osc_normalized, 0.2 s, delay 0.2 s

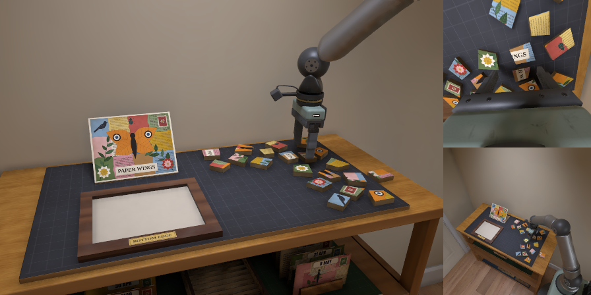R 453 -265 56, 1 0 -100, -15 -99 0, 85. Base. Camera 942 545 449, -28 -87 -40, -95 30 1

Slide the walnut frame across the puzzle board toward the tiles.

[0.272, 0.117, 0.002, 0.007, -0.049, 0.037, -0.63, 0.000, 0.000, 0.000]
